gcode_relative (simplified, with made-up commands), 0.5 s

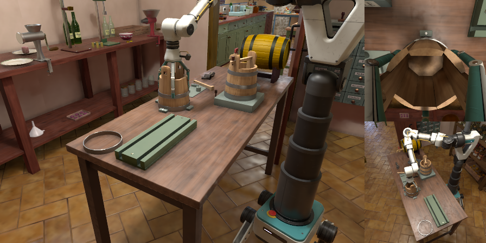R 165 -614 85, -1 0 -100, 96 -28 -1, 148, tips 0 -79 199, 69 41 200, -70 42 200. Base. Camera 998 262 517, -64 -63 -45, -70 71 0

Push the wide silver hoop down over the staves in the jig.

G91 G1 X0.0 Y-0.4 Z-1.0 A0.0 B-0.3 C0.0 S132.6
M100 (thumb) 0.0 -4.5 1.6
M100 (index) 6.0 2.4 2.1
M100 (middle) -4.6 2.8 2.0
